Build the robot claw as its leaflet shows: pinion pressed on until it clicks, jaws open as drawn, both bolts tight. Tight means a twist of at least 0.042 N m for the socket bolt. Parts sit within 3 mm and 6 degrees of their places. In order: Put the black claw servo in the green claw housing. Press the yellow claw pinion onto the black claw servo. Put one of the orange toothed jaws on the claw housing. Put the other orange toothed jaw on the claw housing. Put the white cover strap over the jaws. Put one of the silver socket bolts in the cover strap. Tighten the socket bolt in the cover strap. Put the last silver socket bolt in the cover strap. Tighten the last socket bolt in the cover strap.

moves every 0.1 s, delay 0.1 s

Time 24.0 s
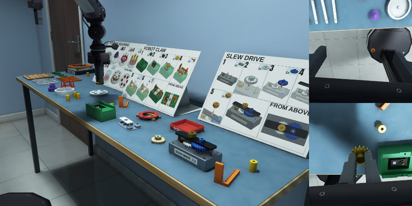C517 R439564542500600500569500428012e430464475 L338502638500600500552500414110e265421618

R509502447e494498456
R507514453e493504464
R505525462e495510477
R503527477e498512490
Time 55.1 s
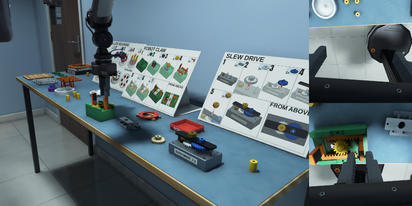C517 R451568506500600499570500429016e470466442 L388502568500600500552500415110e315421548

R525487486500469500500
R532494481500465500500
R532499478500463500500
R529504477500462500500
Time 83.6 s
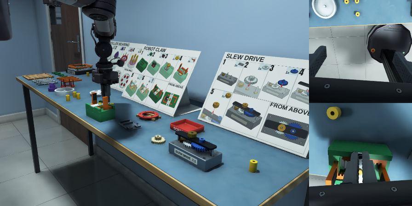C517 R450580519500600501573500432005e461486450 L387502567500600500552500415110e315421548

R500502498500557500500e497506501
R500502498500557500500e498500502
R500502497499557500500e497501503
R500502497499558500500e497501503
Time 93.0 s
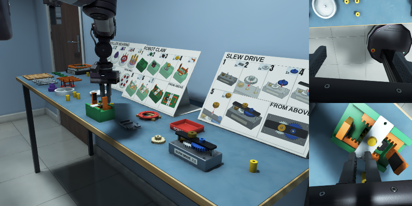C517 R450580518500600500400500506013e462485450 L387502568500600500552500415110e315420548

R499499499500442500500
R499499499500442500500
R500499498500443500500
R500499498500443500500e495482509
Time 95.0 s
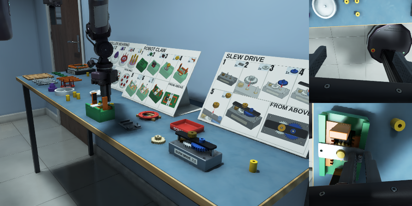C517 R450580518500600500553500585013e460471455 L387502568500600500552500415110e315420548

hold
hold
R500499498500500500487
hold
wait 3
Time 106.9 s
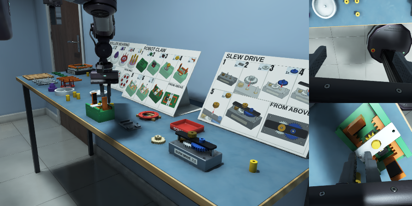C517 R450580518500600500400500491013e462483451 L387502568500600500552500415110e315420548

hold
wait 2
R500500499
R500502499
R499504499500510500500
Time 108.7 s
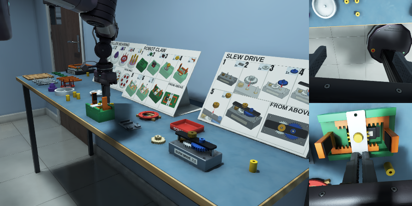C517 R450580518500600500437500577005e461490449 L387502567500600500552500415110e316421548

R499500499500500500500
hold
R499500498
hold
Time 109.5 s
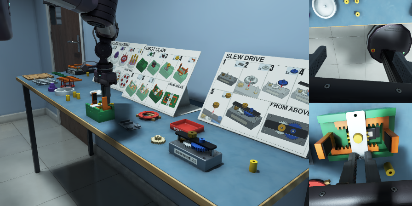C517 R450580518500600500437500578012e461490448 L388502567500600500552500415110e315420548

R502462496501492500500e511464500
R504461492500484500500e511459497
R509466487500474500500e510453494
R513473482500467500500e509451490
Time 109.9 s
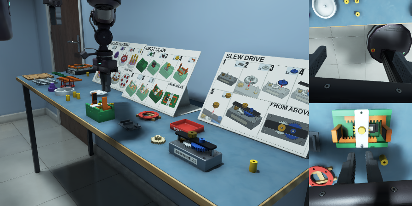C517 R451566517500600500428500569023e466476447 L387502568500600500552500415110e315421548

R518479475500464500500e510461483
R522485470500463500500e512474476
R529492465500464500500e513480471
R533499462499464500500e512487470
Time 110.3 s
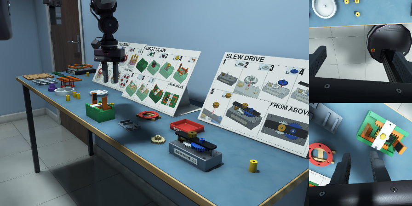C517 R459556507500600501403500523031e471459439 L387502568500600500552500415110e315420548

R532505465500463500500e511495471
R528511471500463500500
R524515477500463500500
R521519481500463500500
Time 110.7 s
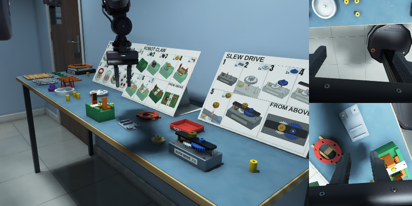C517 R473559493500600501405500468031e476455426 L388502567500600500552500415110e315420548

R519524483500463500500
R518531484500465500500e502515500
R515539487500470499500e502523503
R510543490500477499500e502532503
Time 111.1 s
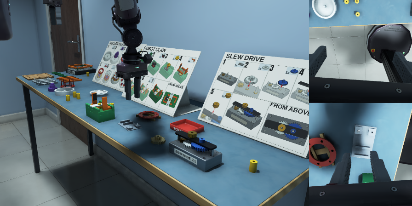C517 R482569486499600500436500423031e478458424 L387502568500600500552500415110e315421548

R505536494500486500500
R501525497500494500500
R500512499
hold
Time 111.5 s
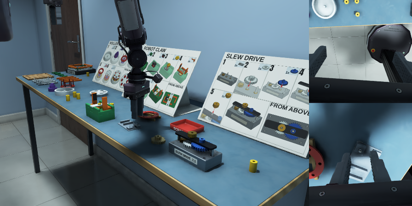C517 R485585484499600500456499410031e478468426 L388502568500600500552500415110e315421548

hold
hold
R500507499501500500484e500511500
R500514499501500500469e499518499
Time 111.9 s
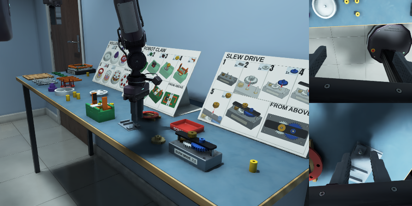C517 R485586484500600500456500410031e478469426 L387502567500600500552500415110e315421548

R499511498e499514501
Re499505501
R500500499
hold
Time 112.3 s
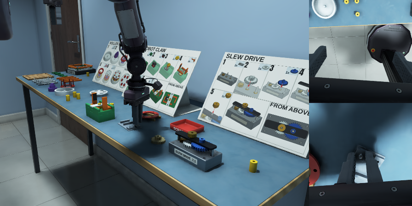C517 R485590484500600501456500410009e477474425 L388502567500600500552500415110e315420548

R499500498
hold
hold
R500490498
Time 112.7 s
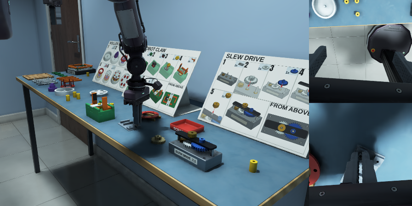C517 R485590484500600501456500410005e477474425 L387502567500600500552500415110e315420548

R499480499
R498470500500498500500
R496463501500495500500
R491454504500489500500
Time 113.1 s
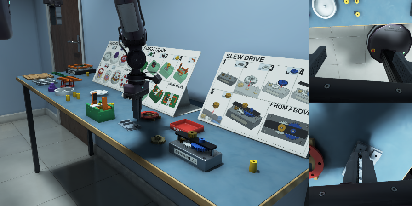C517 R484583484500600501457501410005e478469423 L388502567500600500552500415110e315420548

R484450508500481500500
R475454513499472500500e494467509
R467462517499467500500e490470518
R460474521500465500500
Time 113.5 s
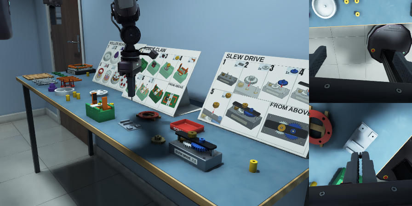C517 R478563488500600501484501401005e478456422 L388502567500600500552500415110e315420548

R455484524500464500500
R452495525500464500500
R451504525500465500500
R452513523500465501500
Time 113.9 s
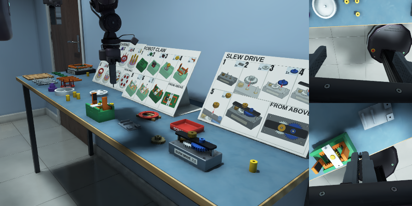C517 R459555498501600500537500407005e472449434 L387502568500600500552500415110e315421548

R456520520501467501500e479505536
R467530514501474500500e481513532
R480537508501483500500
R490534503501491500500
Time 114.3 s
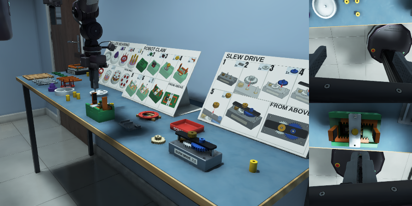C517 R440564507500600500576500435005e463452449 L387502568500600500552500415110e315420548

R497524500
R499512499
R500504498500500500500
hold
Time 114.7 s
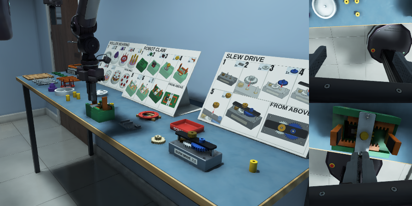C517 R437576508500600501581500441005e461459453 L388502567500600500552500415110e316420548

hold
R499499499
R499500498
R499502496
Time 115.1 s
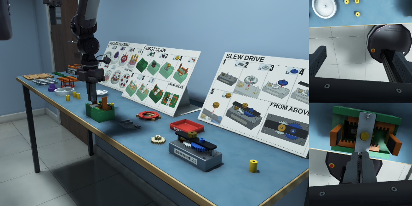C517 R437576508500600500581500442005e461460454 L387502567500600500552500415110e315420548

R499504496
R499503498
R500502499
R500502499
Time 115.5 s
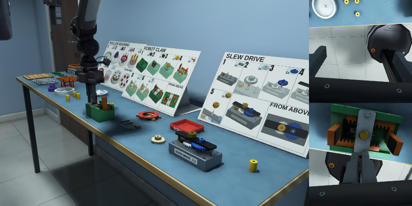C517 R437577507500600500581500442005e461460454 L388502567500600500552500415110e315420548

R500503499
R499504499e501507500
R499504499e502510499
R500504499e503511498
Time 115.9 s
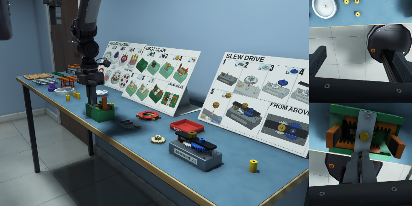C517 R437579507500600500581500442005e461462454 L387502568500600500552500415110e315420548

hold
R500499499
hold
hold
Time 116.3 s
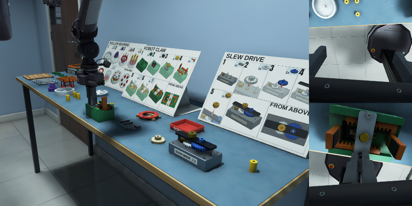C517 R437579507500600500581500442005e462464453 L387502567500600500552500415110e315421548

hold
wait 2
R500500498500524500500
R500501498500547500500e505516495
R500501498500555500500
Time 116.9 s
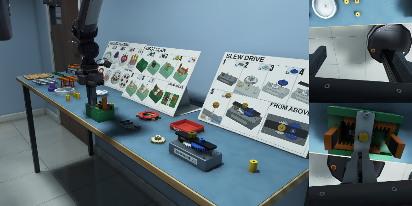C517 R437579507500600500572500431005e463466452 L387502568500600500552500415110e315421548

R500502498500556500500
R500502497500557500500
R500503497500557500500
R500503497500556500500e501519495
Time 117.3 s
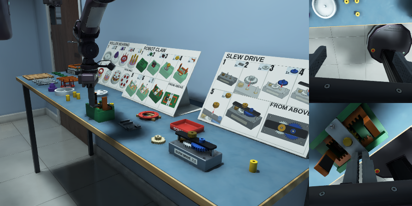C517 R437579508500600501496501400005e465474449 L387502567500600500552500415110e315420548

R500503497500556501500
R499503497500556501500
R499503497499556500500
R499503497499556500500e498511498
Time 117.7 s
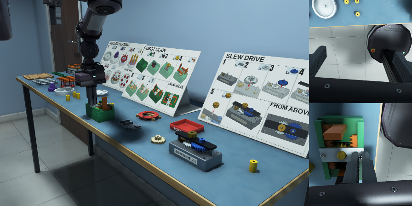C517 R437579508500600501422501438005e466482445 L387502568500600500552500415110e315420548

R499503497500557500500e499505499
R499502497500557500500e499501501
R499502497500556501500e499503500
R499501497500556501500
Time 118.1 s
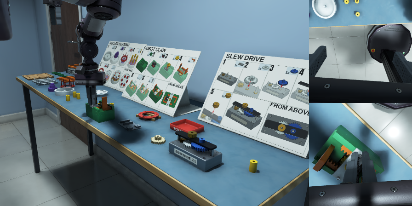C517 R437580508501600501402500518005e466485444 L387502567500600500552500415110e315420548

R499500497500553501515
R499500497500533500508
hold
hold
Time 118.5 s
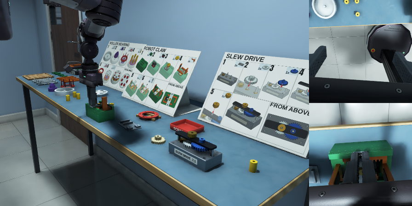C517 R437580507500600501437500578005e466489443 L388502567500600500552500415110e315420548

R499500499500496500500
R500499500500477500500e500491505
R500498500500456500500
R500498499500447500500
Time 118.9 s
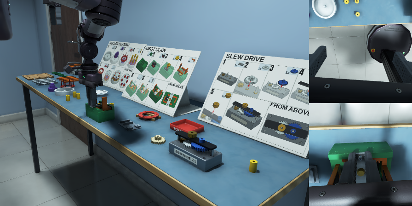C517 R437580507500600500427500568013e466488443 L388502567500600500552500415110e315420548

R499499498500445500500e500484507
R499499499500445500500
R500499499500445500500
R500499499500445500500e497482509
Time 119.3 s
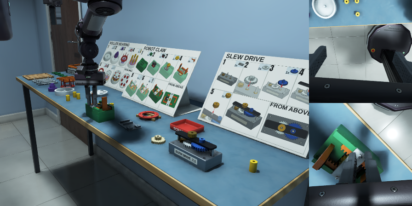C517 R437579507500600500400500493013e466481446 L387502567500600500552500415110e315421548

R500500498500445500500
R500499499500445500500
R499499499500445500500e494482511
R499499499500445500500
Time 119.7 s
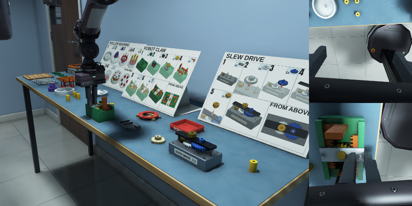C517 R437580507500600500438500421013e465474449 L387502567500600500552500415110e315420548

R500499499500445500500
R500499499500445500500
R500499499500445500500
R500499498501445500500e496491504
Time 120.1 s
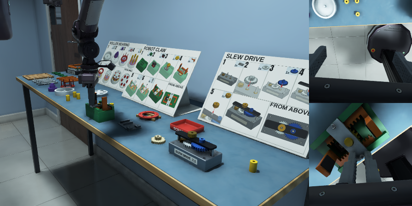C517 R437580507500600500517500402013e462466453 L387502567500600500552500415110e315420548

R499499498501445500500e499497501
R499500498500445500500e499502501
R500500499500445500500e500506500
R500499499500445500500e500504500
